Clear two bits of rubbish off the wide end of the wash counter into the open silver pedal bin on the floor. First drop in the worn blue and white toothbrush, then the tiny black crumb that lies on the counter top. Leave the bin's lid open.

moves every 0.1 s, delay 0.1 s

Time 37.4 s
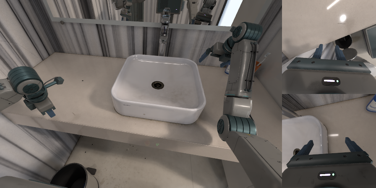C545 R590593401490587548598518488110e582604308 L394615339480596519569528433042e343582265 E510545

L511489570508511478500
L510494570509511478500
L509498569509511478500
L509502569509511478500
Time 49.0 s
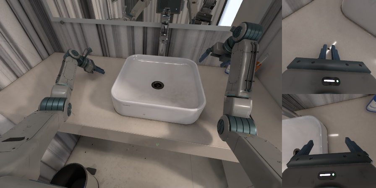C545 R590593401490587548598518488110e582604308 L430631435563571533546500411013e410602328 E510545

L501499498500500500497
hold
L500499499500500500497
hold
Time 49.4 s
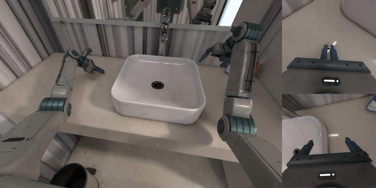C545 R590593401490587548598518488110e582604308 L430631435563571533546500411003e410602328 E510545

L500498499500500500497
L500494499
L501488499
L501479499
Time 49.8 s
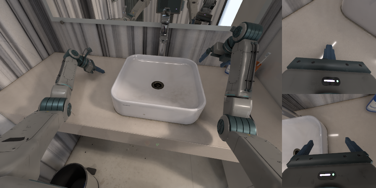C545 R590593400490587548598518488110e582604307 L430631435563571533546500411000e410602328 E510545

L501474498
L500475498
L500480499
hold
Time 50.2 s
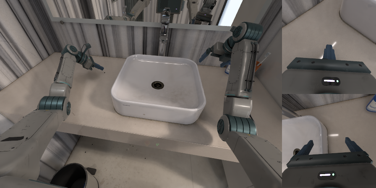C545 R590593400490587548598518488110e582604308 L430624435563571533546500411000e410601328 E510545

L501493499
hold
hold
hold
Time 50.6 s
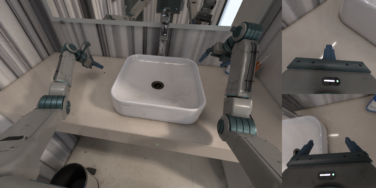C545 R590593400490587548598518488110e582604308 L430622435563571533546500411000e409600329 E510545

L500498499500500500540
L500498499500500500540
L500498499500500500540
L501498498500500500540
L501498498500500500540
L501498498500500500519
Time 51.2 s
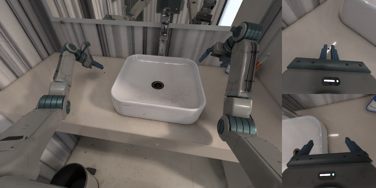C545 R590593400490587548598518488110e582604307 L430622435563571533546500411023e409600329 E510545

hold
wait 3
L503509500
L506518501500500501497
L507523502
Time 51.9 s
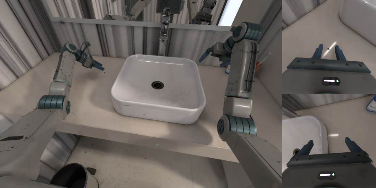C545 R590593400490587548598518488110e582604308 L430622435563571533546500411042e410600329 E510545

L506520501
L504515500501500500500
L503510499501500500497
L502505499
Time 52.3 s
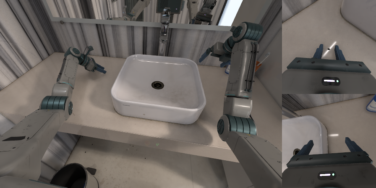C545 R590593400490587548598518488110e582604307 L432630436563571532546500411039e411601329 E510545

L501502499500500500497
hold
L500500499500500500497
hold
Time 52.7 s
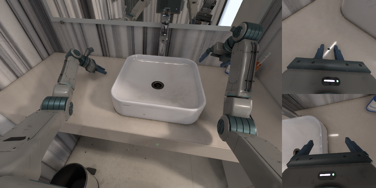C545 R590593400490587548598518488110e582604308 L432631436563571533546500411033e412602329 E510545

L500500499500500500497
hold
L500500499500500501497
hold
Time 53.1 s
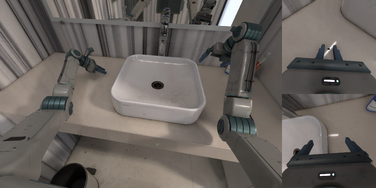C545 R590593401490587548598518488110e582604308 L432631436563571533546500411027e412602329 E510545

L501500499500500500497
L501500499500500500500
L500500499500500500497
hold
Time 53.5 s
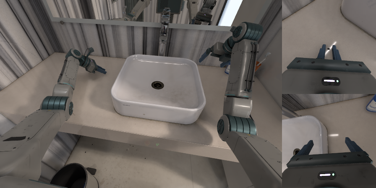C545 R590593401490587548598518488110e582604308 L432631436563571532546500411021e412601329 E510545

L500500499500500500497
hold
L501500499500500500497
hold
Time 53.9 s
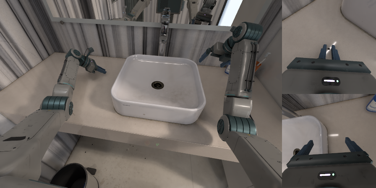C545 R590593401490587548598518488110e582604308 L432631436563571532546500411016e412601329 E510545

L501500499500500501497
hold
L501500499500500500497
hold
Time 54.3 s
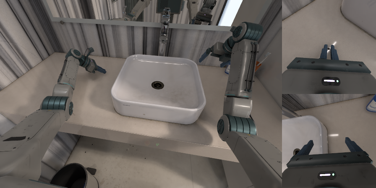C545 R590593401490587548598518488110e582604308 L432631436563571532546500411010e412602329 E510545

L500500499500500500497
hold
L501499499
L501494499
